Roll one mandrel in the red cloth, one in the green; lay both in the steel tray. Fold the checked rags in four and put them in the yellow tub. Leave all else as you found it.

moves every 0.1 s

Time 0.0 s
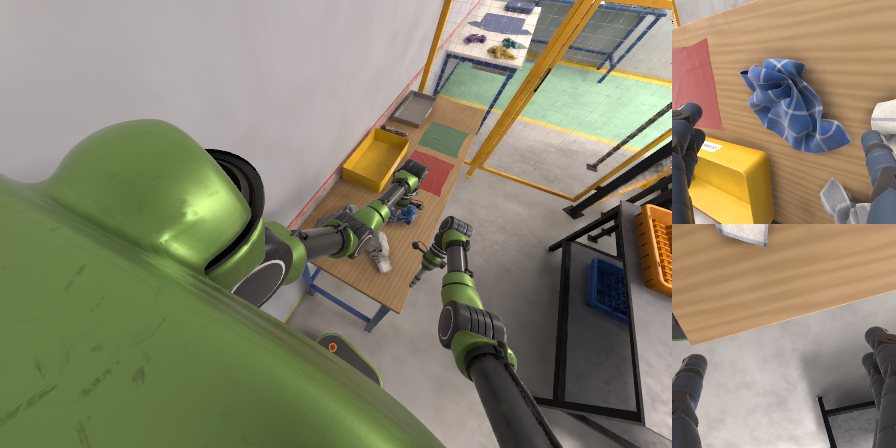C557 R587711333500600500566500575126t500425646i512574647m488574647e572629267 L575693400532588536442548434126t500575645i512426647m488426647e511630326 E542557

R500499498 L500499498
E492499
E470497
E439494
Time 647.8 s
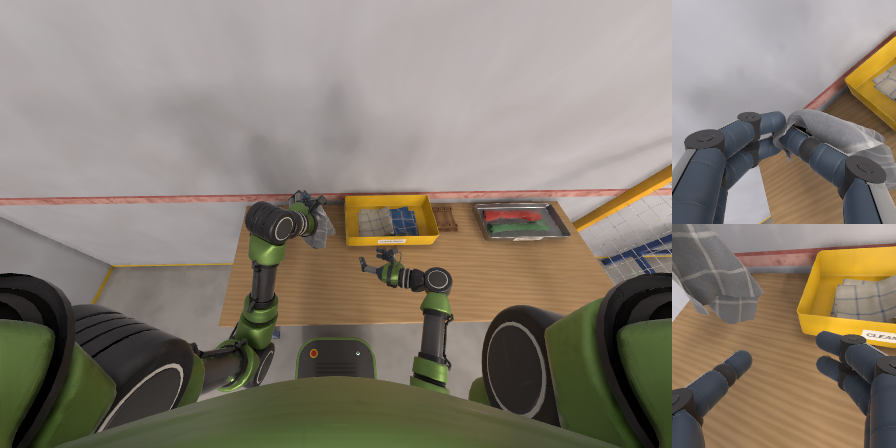C558 R533682331456556570589517542053t500465646i512534647m488535647e549650217 L481633355500547588567565465000t500505641i512493644m488492644e449655253 E500558

R485499502509483503500t500502500i500498500m500498500
R484499503509483503500t500504499i500497499m500496499
R482500503509483503500t500501500i500499500m500499500
R481499503509483503500
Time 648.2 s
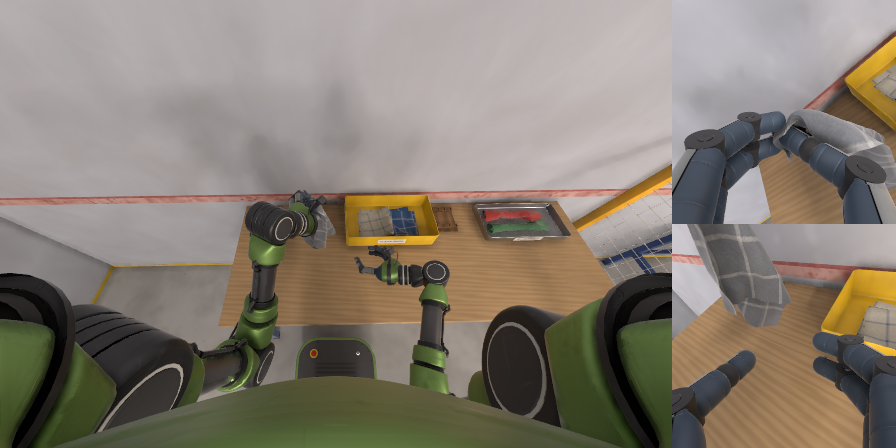C558 R527682332440546565578515561046t500468645i512532646m488531646e551652223 L481633355500547588567565465000t500505641i512493644m488492644e449655253 E500558

R479500504509483503500
R478500505509483504500t500503500i500498500m500497500
R477500505509484504500t500501500m500498500
R476499505509484503500t500504500i500497500m500496500
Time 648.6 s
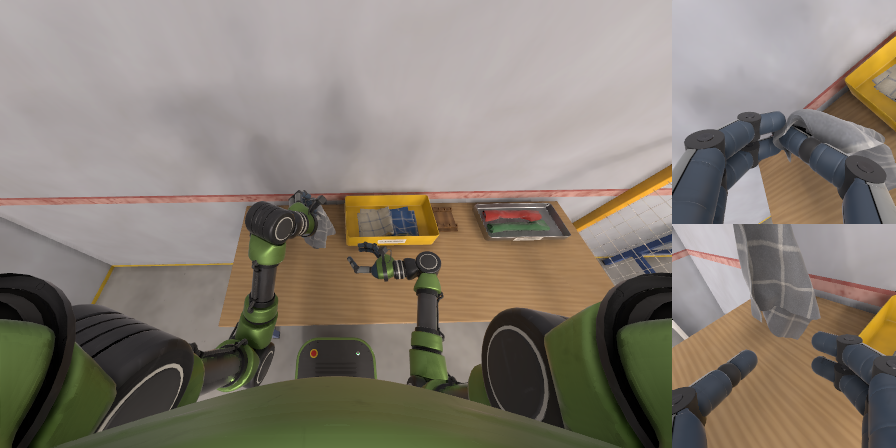C558 R519682334426537557564510576044t500469645i512531646m488530647e554654232 L481633355500547588567565465000t500505641i512493644m488492644e449655253 E500558

R475499506510484503500t500500501i500499500m500499500
R475500506510483503500t500503500i500498500m500498500
R474501507509484503500t500499500i500500501m500501500
R472502509506488502500
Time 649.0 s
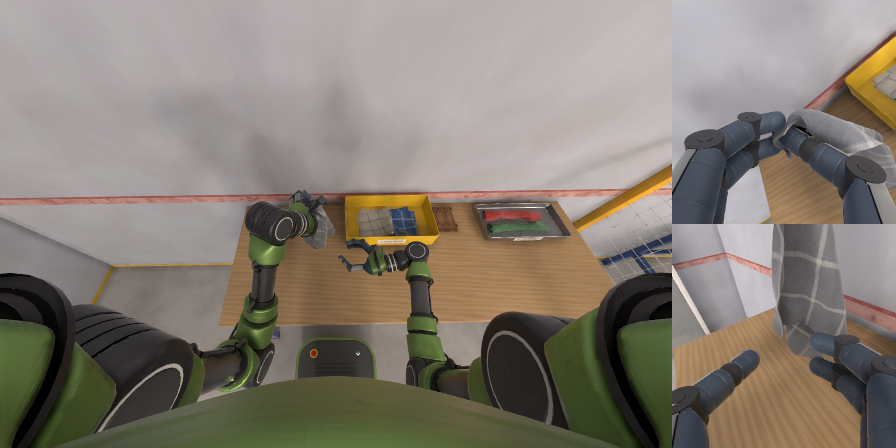C558 R511681336416529546549503587041t500471645i512529646m488528646e557655241 L481633355500547588567565465000t500505641i512493644m488492644e449655253 E500558

R469504511503493501500
R466508512
R464510513501499500500
R465511511
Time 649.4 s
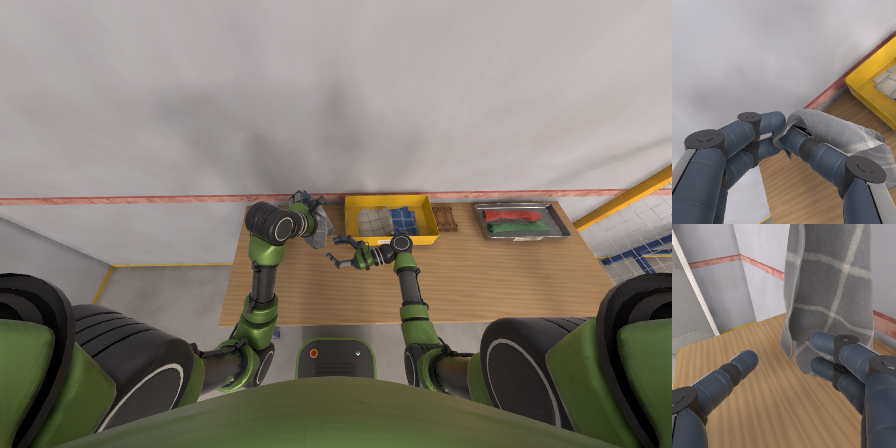C558 R499684340412526540542500591043t500470645i512530647m488529647e557655249 L481633355499547588567565465000t500505641i512493644m488492644e449655252 E500558

R468509510
R474507506
R481505504
R489503501
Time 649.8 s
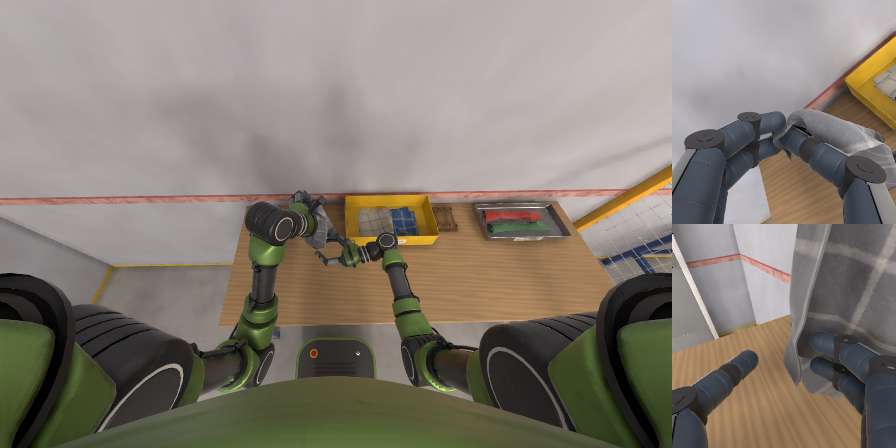C558 R489687343412526540542500591043t500470645i512530647m488529647e557655253 L481633355500547588567565465000t500505641i512493644m488492644e449655252 E500558

R495501500
hold
hold
Rt500503500i500497499m500497500
Rt500505499i500495499m500496499
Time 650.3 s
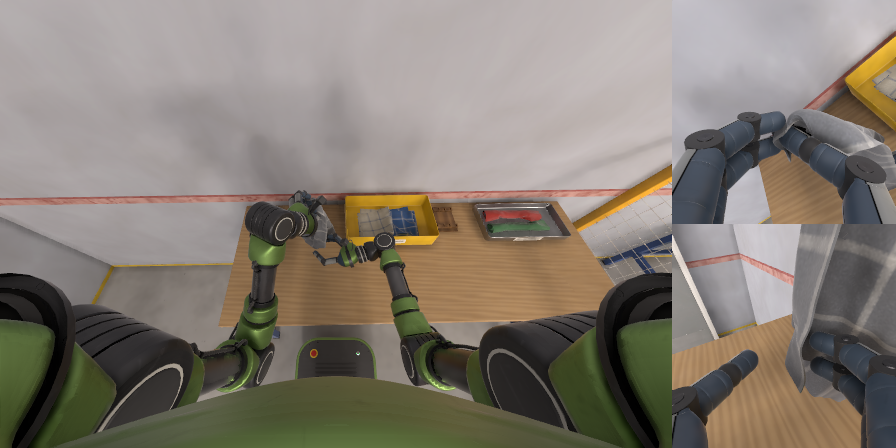C558 R488687344412526540542500591042t500470645i512529647m488529647e556655254 L481633355500547588567565465000t500505641i512493644m488492644e449655253 E500558

R500500500t500502500i500497500m500497500
Rt500506499i500495499m500495499
Rt500499500i500501500m500500501
R500499499i500501500
